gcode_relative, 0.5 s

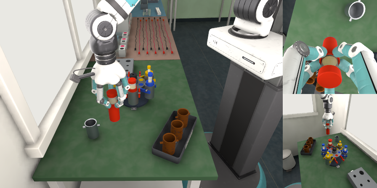R 643 61 200, -1 0 -100, -74 -67 0, 30, tips 0 -22 145, 20 -7 145, 14 19 146, -15 19 146, -23 -7 146. Base. Camera 730 601 615, -27 -76 -59, -94 35 -3

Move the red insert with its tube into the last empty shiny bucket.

G91 G1 X72.4 Y-56.3 Z-22.3 A0.0 B0.0 C0.0 S15.1
M100 (little) 0.9 -0.9 -0.1
